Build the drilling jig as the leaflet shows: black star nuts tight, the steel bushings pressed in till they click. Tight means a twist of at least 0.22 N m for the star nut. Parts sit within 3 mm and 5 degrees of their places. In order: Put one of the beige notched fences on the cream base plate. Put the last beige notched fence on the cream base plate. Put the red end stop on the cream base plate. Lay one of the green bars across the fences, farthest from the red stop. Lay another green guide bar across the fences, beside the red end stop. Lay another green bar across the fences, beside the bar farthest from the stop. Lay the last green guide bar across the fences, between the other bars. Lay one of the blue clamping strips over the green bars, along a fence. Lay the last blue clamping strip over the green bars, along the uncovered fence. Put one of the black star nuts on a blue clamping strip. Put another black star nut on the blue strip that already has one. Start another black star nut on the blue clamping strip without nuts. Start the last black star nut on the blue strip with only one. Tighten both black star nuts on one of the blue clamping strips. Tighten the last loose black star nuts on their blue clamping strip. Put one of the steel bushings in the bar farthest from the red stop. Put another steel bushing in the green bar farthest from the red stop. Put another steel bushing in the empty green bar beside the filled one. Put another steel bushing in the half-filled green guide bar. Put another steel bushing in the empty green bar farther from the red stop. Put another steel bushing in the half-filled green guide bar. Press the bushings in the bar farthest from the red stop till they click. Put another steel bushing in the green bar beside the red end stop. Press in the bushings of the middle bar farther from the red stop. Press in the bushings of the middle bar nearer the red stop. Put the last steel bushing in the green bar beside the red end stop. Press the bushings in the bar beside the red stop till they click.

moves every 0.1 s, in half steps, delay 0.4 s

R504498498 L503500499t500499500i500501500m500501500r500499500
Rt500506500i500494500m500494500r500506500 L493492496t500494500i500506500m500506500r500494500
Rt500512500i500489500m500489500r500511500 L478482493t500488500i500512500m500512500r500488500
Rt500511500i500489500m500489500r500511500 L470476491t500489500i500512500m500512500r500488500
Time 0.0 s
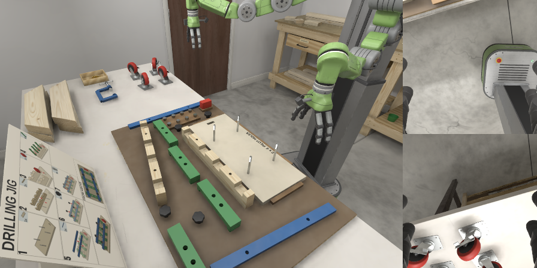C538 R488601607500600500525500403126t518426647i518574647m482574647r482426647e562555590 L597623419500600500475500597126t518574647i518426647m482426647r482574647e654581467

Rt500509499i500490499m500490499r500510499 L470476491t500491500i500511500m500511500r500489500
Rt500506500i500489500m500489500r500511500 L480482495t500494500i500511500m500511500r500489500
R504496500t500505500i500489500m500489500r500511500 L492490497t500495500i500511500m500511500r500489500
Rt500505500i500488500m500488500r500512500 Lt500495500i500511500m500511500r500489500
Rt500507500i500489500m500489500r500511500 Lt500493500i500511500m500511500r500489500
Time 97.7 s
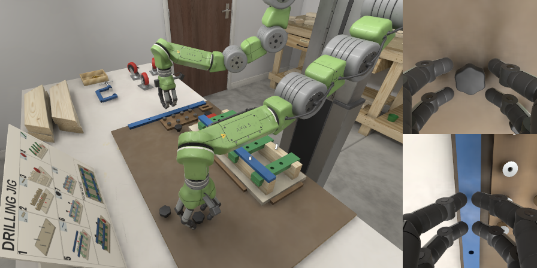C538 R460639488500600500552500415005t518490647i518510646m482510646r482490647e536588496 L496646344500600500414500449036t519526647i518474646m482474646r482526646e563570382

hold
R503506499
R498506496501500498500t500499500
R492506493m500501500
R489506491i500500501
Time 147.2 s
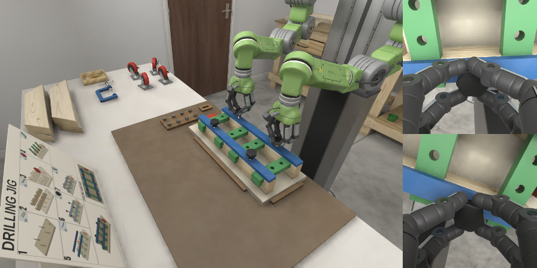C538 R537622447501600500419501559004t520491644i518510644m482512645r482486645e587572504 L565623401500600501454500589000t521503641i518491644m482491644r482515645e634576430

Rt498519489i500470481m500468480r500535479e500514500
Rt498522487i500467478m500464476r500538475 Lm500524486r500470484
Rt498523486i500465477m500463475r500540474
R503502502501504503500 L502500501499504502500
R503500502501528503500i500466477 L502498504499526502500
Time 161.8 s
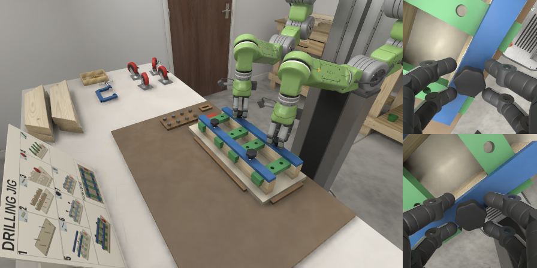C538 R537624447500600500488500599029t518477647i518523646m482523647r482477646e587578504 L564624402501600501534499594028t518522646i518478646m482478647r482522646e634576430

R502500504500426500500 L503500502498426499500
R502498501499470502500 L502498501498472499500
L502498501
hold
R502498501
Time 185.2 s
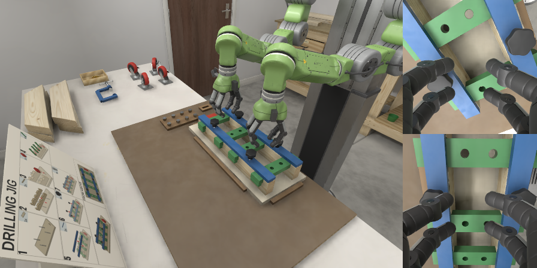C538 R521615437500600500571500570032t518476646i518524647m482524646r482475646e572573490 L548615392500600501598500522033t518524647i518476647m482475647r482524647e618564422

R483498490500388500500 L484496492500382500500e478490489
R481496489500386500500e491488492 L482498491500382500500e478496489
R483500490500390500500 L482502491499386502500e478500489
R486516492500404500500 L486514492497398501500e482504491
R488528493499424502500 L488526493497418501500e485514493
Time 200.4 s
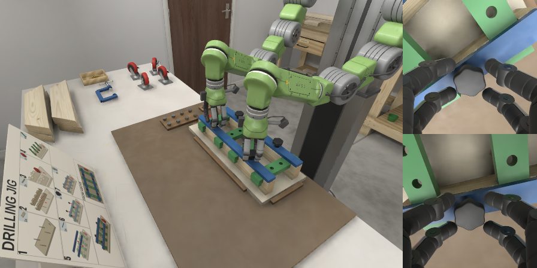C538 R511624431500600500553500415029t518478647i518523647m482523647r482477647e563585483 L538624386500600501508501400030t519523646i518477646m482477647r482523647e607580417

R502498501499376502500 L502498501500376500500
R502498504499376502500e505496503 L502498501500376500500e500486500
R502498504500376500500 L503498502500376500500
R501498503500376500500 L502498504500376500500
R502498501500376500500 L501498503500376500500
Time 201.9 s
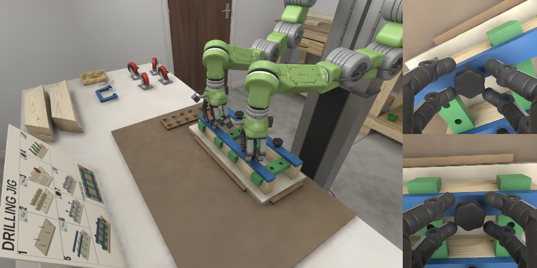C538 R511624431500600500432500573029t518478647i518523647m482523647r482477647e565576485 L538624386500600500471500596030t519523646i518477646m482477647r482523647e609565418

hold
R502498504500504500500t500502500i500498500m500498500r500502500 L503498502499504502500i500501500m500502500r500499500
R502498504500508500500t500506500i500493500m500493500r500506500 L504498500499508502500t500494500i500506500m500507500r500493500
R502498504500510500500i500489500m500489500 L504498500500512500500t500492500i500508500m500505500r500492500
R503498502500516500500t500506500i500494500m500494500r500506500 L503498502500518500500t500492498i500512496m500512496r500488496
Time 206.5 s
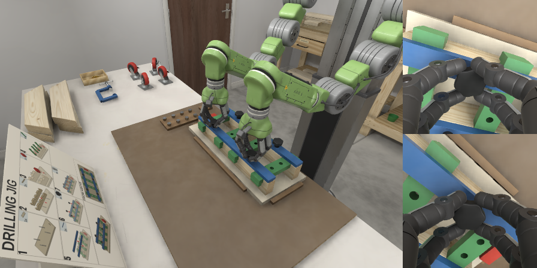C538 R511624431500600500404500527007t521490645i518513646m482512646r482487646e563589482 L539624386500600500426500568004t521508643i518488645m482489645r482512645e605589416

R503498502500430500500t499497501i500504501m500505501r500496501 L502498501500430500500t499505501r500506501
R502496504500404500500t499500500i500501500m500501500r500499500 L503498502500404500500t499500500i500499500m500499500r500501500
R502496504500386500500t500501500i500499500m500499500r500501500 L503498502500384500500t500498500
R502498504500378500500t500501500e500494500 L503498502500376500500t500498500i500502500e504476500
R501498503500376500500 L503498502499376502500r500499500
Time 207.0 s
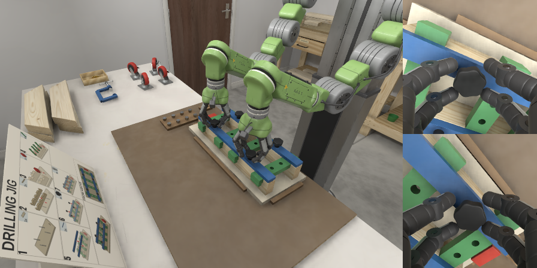C538 R512624431500600500400500503031t519476646i518523646m482523646r482477646e563589482 L538624386500600500412500548032t519524647i518477647m482477647r482523647e605588416

R501498503500376500500 L503498502499376502500
R503498502500376500500 L501498503500376500500
R503498502499376502500 L502498501500378500500
R502498501500376500500 L502498501500378500500
R501498503500376500500 L503498502500376500500
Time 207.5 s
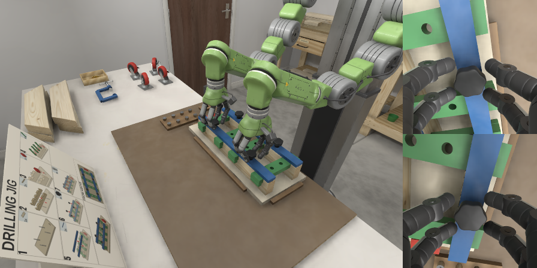C538 R511624431500600500447500416030t518477647i518523646m482523646r482477646e563587483 L538624386500600499414500449030t518523647i518477647m482477647r482523647e606583417

R502496501500376500500 L502498501500376500500
R503498502500376500500 L502498501500376500500
R503498502500376500500 L502498501500376500500
R502498504500378500500e500492500 L501498503500378500500e500486500
R502498501499376502500 L503498502500376500500
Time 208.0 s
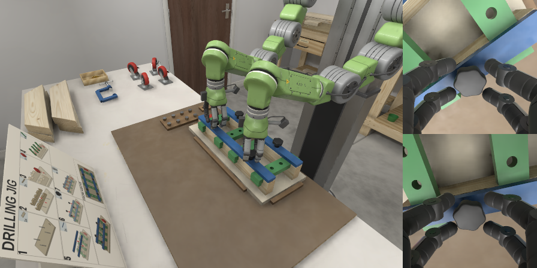C538 R511624431500600500552500415030t518477647i518523646m482523646r482477646e564585483 L538624386500600500508500400029t518523647i518478647m482477647r482523647e607578417

R502498501499376502500 L502498501500378500500
R502498501500376500500 L502498501499376502500
R502498504500378500500 L501498503499376502500
R502498504500378500500 L503498502500376500500
R501498503500376500500e502490501 L503498502500378500500e498486499
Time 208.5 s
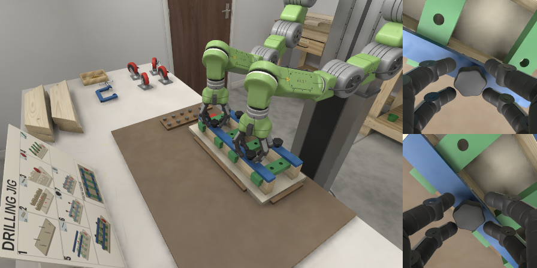C538 R511624431500600500600500510030t518477647i518523646m482523646r482477646e564582484 L538624386501600500593500464029t518523647i518478647m482477647r482523647e608573418

R502498501498376499500 L502498501500376500500
R502498501498376499500 L501498503499376502500
R502498501499376502500e500492500 L502496501499376502500e500484500
R503498502499376502500 L503498502500376500500
R503498502500376500500 L503500502500376500500
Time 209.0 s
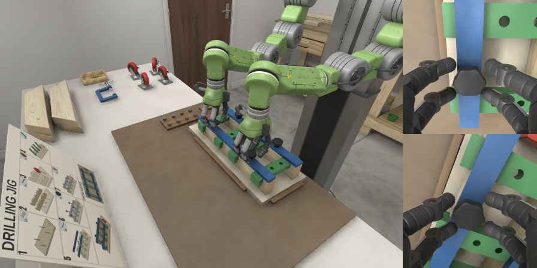C538 R512624431500600500535500594030t518477647i518523646m482523646r482477646e565579484 L539624386500600500574500567029t518523647i518478647m482477647r482523647e609569418

R502498501500376500500 L502498501500378500500e498490499
R501498503500392500500e498488499 L502498501500392500500e498504499
R501500503498436499500 L502498501500434500500
R501500503500478500500
hold
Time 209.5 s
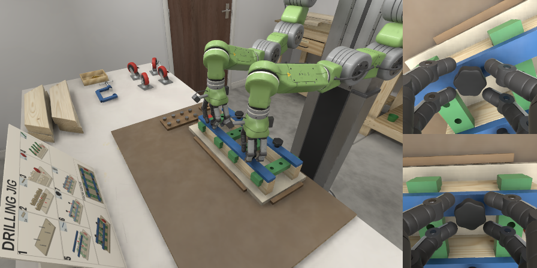C538 R512624431500600500432500573030t518477647i518523646m482523646r482477646e565575485 L538624386500600500472500596029t518523647i518478647m482477647r482523647e609564418

R503498502500500500500
hold
hold
R502498501499504502500t500504500i500496500m500497500r500503500 L503498502499502502500t500496500i500504500m500504500r500496500
R502498501499506502500t500510500i500491500m500491500r500509500 L503500502499506502500t500490500i500509500m500510500r500490500
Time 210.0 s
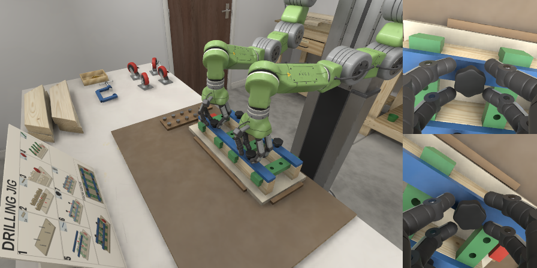C538 R512624431501600500409500540030t518477647i518523646m482523646r482477646e565575485 L538624386500600500437500578029t518523647i518478647m482477647r482523647e609565418

R503498502500510500500t500503499i500496499m500496499r500505499 L503500502500510500500t500496499i500505499m500505499r500494499
R503498502500518500500t500513495i500481493m500481493r500519493 L502498501500518500500t500486494i500520492m500520492r500480492
R502500501500540500500t501500500i500501500m500497500r500503500 L502498501500538500500t500477488i500533482m500532482r500468482
R502498501500564500500i500498500m500500501r500500501 L502498501500564500500t500477488i500533482m500531483r500468482
R503498502500592500500t500511495i500482492m500484493r500516493 L502496501500592500500t500481491i500528486m500526487r500473486
R503500502500612500500t499524487i500465480m500467481r500532481 L502496501500612500500t499481490i500529484m500527485r500472484
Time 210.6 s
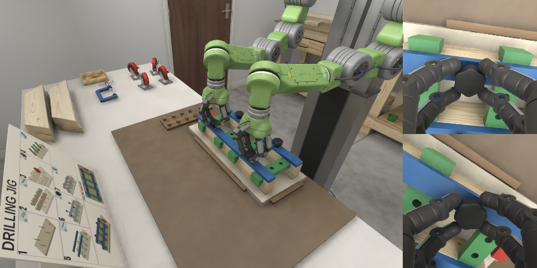C538 R512624431500600500411500546019t518483646i518518646m482517646r482484646e566575485 L539624386499600500441500581018t518517647i518483646m482484646r482516646e610565418

R502500501500620500500t499528483i500459473m500461474r500538474e497498498 L501496503500622500500t499478488i500533480m500530482r500469481e495524497
R502498501500624500500i500461474m500465477r500536476 L501496503499624502500t499475486i500536477m500533479r500465478
R502496501500624500500t499527485i500460475 L501496503499624502500t499474485i500538475m500535477r500464476
R502496501500624500500i500461475m500466478 L501496503500624500500
R502496501500624500500m500465477r500536476 L501496503500624500500
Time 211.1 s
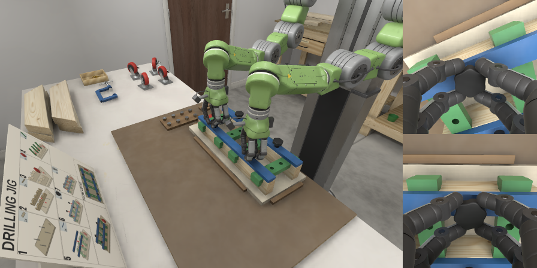C538 R512624431500600500465500594012t519487645i518514645m482511644r482490644e565578485 L539624386500600500511500599010t520513645i518487645m482489644r482512645e609569418

R501498503500624500500 L502496504500624500500
R502498504500624500500e493504496 L502496504500624500500e490520497
R502496504500624500500 L502496504500624500500
R502498504500624500500 L502496504500624500500
R502498504500624500500 L502496504498624499500
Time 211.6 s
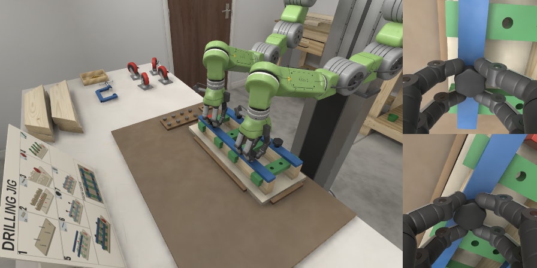C538 R512624431500600500569500573008t520489644i518513645m482510644r482490644e565581484 L538624386499600500594500534009t520511644i518487645m482489644r482512644e609574418

R502498504500624500500 L503496502498624499500
R502498504500624500500 L503496502500624500500
R504498505500624500500 L503496502500624500500
R504498505501624498500 L503496502500624500500
R504498505501624498500e493500496 L503496502500624500500t497476486i501538475m501534477r501464477e490522497
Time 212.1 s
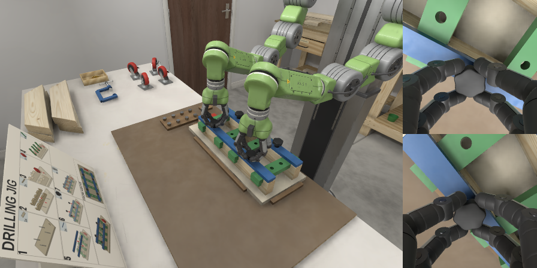C538 R511624431500600500596500470008t520489644i518513645m482509644r482490644e564583484 L538625386500600500572500430009t520511644i518487645m482489644r482512644e607579417

R505498503500624500500 L503496502499624502500i501538475m501534477r501464477
R505498503500624500500 L503496502499622502500i501538475m501535477r501465477
R505498503500624500500 L503496502500622500500i501538475m501535477r501465477
R505498503500624500500 L503496502500624500500i501538475m501535477r501465477
R506498501500624500500 L503496502500624500500i501538475m501535477r501465477
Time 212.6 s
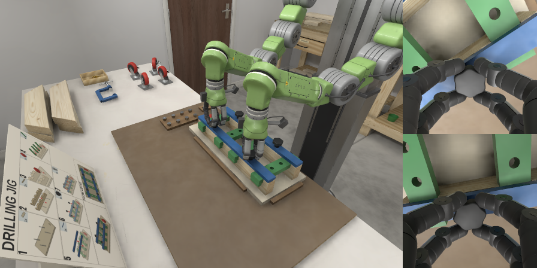C538 R511624431500600500515500401008t520490644i518513645m482510644r482490644e564586483 L538625386501600500468500405009t520511644i518487645m482489644r482511644e606584417

R506498501498624499500 L502496501500624500500i501538475m501535477r501465477
R506496501498618499500 L502496501500620500500i502538475m502535477r502465477
R504498500500598500500 L502496501499600502500i502538474m502535477r502465477
R504498500500576500500 L502496501499576502500i502538474m502535477r502465477
R504496500500564500500 L502496501502564501500i502538474m502535477r502465477
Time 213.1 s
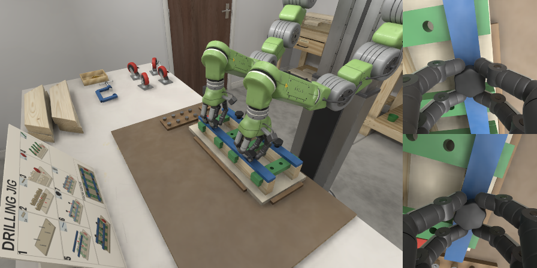C538 R511624431500600500418500443008t520490644i518513645m482509644r482490644e563588483 L538625386501600500401500486009t520511644i518487645m482489644r482511644e605587417

R504496500500558500500 L501496503503556499500t498478487i502536477m502532479r502468480
R504496500500536500500 L501496503500536500500t498477487i502537476m502533479r502466479
R504496500498514499500 Lt498476486i502538474m502535477r502465477
Li502538474m502535477r502465477
Li502538474m502535477r502465477
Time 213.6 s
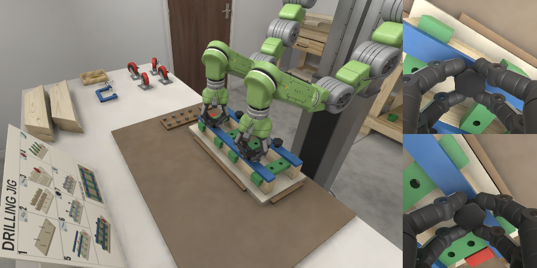C538 R511624431500600500401500517008t521490644i518513645m482510644r482490644e563590483 L539625386500600500420500560009t520511644i518487645m482489644r482511644e605589416

L503498502500500500500i502538474m502535477r502465477
Li502538474m502535477r502465477
R503496499500498500500 Li502538474m502535477r502465477
Lt497476486i502538474m502535477r502465477
Rt498524486 Lt498479488i502534479m502531481r502469481
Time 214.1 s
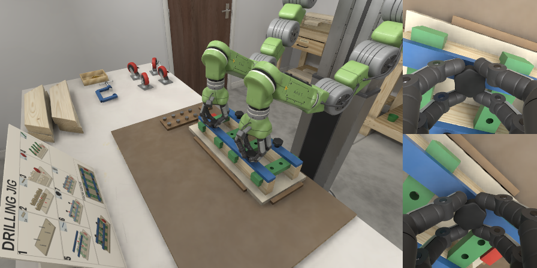C538 R511624431500600500404500528008t520490644i518513645m482510644r482490644e563590483 L539625386500600499427500568009t520511644i518487645m482489644r482511644e605590416

R503496499500496500500t498518490i500468481m500472483r500529482 L502496501500498500500t499491496i501516493m501514494r501486494
R503496499500492500500t499504498i500487495m500491496r500510496 L502496501500494500500t500501500i500500501m500500501r500500501
R504496498500490500500t499491502i500505501m500509502r500492502 L502496501500490500500t500501500i500499500m500499500r500501500
R504498498500484500500t499488503i500509502m500513503r500488503 L502496501500486500500t500501499i500499499m500499499r500501499
R504498498500464500500t498488503i500510502m500514503r500487503 L502498501500466500500t500501499i500499499m500499499r500501499
R503498499500440500500t498492502i500509501m500512502r500488502 L502498501500442500500t500504500i500497500m500496500r500504500
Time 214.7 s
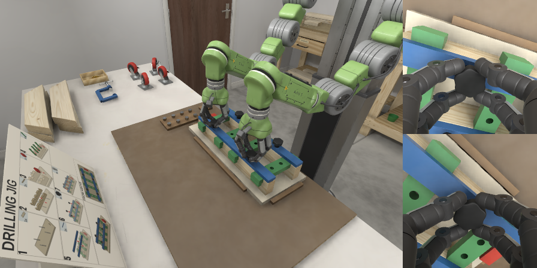C538 R511624431500600500404500526009t521489644i518514645m482510644r482489644e563589482 L539624386500600499426500567011t520513645i518486645m482488645r482513645e605590416

R503498502498414499500t499498500i500503500m500504500r500496500 L503496499500414500500t499507501i500494501m500493501r500507501
R502498504500396500500t500501500i500499500m500499500r500500499 L502496501499392502500t498508502i500493501m500492501r500509502
R502498504500386500500r500502500e498496499 L502498501500382500500t499505502i500496501m500494501r500507502e506476501
R503498502500386500500t500501500m500498500r500502500 L503498502500380500500m500497501r500504501
R502496501500384500500 L503498502500378500500r500501501
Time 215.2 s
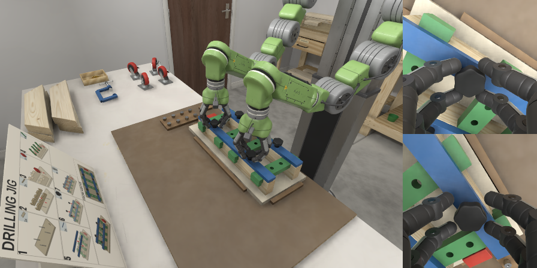C538 R512624431500600500401500486033t518476647i518525647m482525647r482475647e563589482 L538624386500600500405500532021t520518645i518482645m482483645r482517645e605588416

R503498502500384500500 L503500502500380500500r500499500
R502498504500384500500 L502498501500380500500r500499500
R502498504500384500500 L502498501500380500500
R501496503500384500500 L502496501500380500500
R502496501500384500500 L502498501500380500500
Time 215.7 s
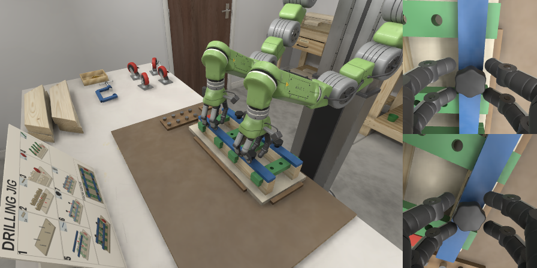C538 R512624431500600500462500408029t519477647i518522647m482523647r482477647e563588483 L539624386500600500427500431030t519523647i518477646m482477646r482523647e606583417

R502498501500386500500 L502498501500380500500
R503498502500384500500 L503498502500380500500
R503498502500384500500 L502498501500378500500
R502498501498384499500e500494500 L501498503500380500500e498486499
R502498501498384499500 L502498501500380500500
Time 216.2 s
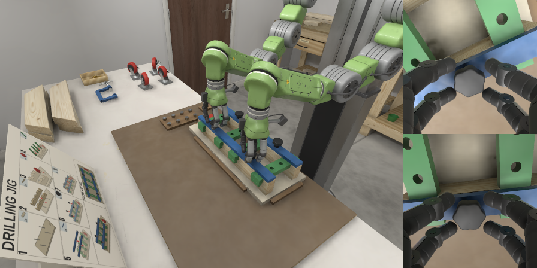C538 R512624431500600500560500420029t519477647i518522647m482523647r482477647e563585483 L538624386500600501527500404030t519523647i518478646m482477646r482523647e607578417

R501498503499386502500 L502498501500380500500
R502498504499386502500 L503498502500380500500
R503498502500384500500 L502498504500380500500
R502498501500384500500 L503498502500378500500
R502498501499384502500e498492499 L502498501500378500500e498486499
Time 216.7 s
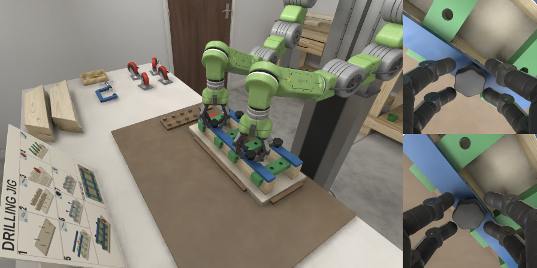C538 R512624431500600500599499512029t519477647i518522647m482523647r482477647e564583484 L538624386500600501598500479030t519523647i518478646m482477646r482523647e608573418

R501498503499384502500 L502498501500380500500
R503498502500388500500 L502498501500384500500
R503498502500422500500 L502498501499418502500
R502498501500466500500 L503498502499464502500
R501500503500492500500
